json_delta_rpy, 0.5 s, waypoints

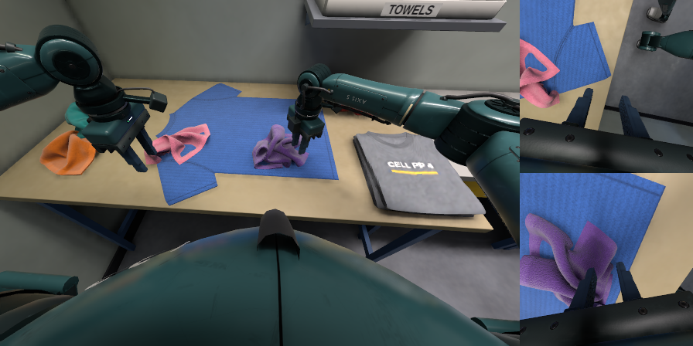R 547 -89 888, 1 1 -100, -87 -49 -1, 31. L 371 283 993, 0 0 -100, -100 0 0, 41. Base. Head 4 52. Camera 104 5 1305, 61 4 -79, 7 -100 0

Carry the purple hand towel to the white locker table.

{"right": {"position": {"x": 21.4, "y": -30.9, "z": -4.5}, "rotation": {"roll": 0.2, "pitch": -0.6, "yaw": 33.6}}, "base": {"forward": 0.0, "left": -0.1, "turn_left": 0.0}, "head": {"pan": -0.1, "tilt": 0.0}}
